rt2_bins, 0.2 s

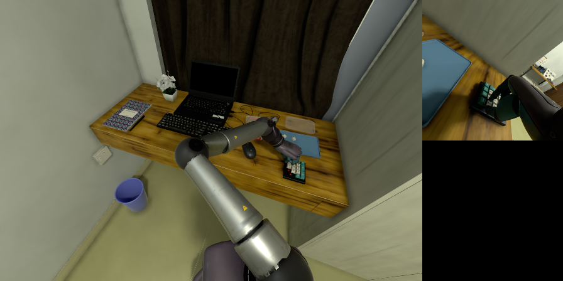R 496 -204 42, -9 -22 -97, -36 -90 24, 4, tips 15 32 125, 16 58 127, 6 44 66, -10 41 59, -21 41 54. Base. Camera 22 155 694, 68 1 -74, 1 -100 0

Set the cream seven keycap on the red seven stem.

0 128 128 128 128 128 128 229 128 124 128 127 132 128 128 128 128 128 128 128 128 128 128 128 128 128
